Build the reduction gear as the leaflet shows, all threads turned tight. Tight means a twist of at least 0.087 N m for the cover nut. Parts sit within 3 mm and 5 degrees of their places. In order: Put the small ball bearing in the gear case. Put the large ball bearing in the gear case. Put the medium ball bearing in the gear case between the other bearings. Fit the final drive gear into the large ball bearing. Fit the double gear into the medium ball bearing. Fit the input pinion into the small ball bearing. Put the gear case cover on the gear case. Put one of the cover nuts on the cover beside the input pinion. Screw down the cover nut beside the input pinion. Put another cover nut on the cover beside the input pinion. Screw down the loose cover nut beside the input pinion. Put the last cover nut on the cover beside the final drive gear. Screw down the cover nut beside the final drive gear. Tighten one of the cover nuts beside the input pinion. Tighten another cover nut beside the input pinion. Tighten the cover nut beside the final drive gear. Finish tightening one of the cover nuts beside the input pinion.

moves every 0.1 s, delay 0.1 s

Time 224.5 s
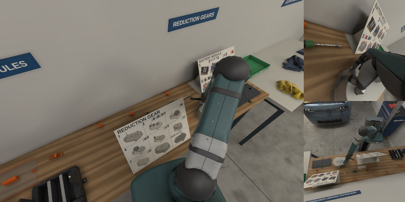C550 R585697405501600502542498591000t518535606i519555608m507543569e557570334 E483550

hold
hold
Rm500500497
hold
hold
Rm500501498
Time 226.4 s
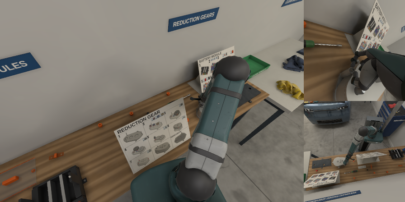C550 R585697404501600502542498591000t510536606i527554608m507543569e557570334 E483550

Rm500500501
hold
Rt506505497
Rt506505497i496494496
Rt507505496m500500501
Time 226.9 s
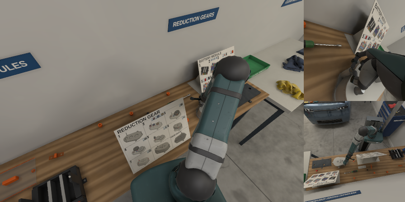C550 R585697405501600502542498591000t512537607i525554609m507543570e557570334 E483550

Ri496494496
Rt506506496i498494496
hold
Rt502499499i499501499
Rt502499499i499504499
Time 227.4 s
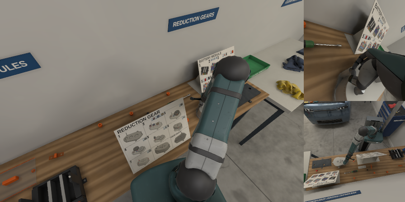C550 R585697405501600502542498591000t517535607i519554609m507543571e557570334 E483550

Rt501498499i499505499
Rt499498500i501504500
Rt495499500i505501500
Rt491501501i508498501
Rt491502500i508497500
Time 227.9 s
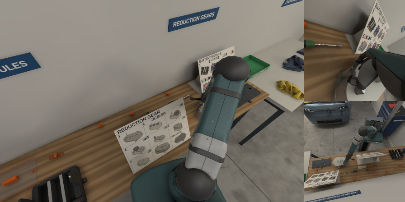C550 R585697404501600502542498591004t517533606i520559608m507543571e557570334 E483550

Rt495503500i504496500
Rt500505499i499494498
Rt505507499i496492498
Rt505507498i495492497
Rt505504499i496494498
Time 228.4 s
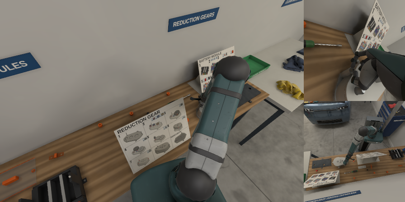C550 R585697405501600502542498591000t510537606i526553608m507543571e557570334 E483550

Rt505504498
Rt506504498i496495497
Rt506505497
Rt507505497i497495496
Ri498494496
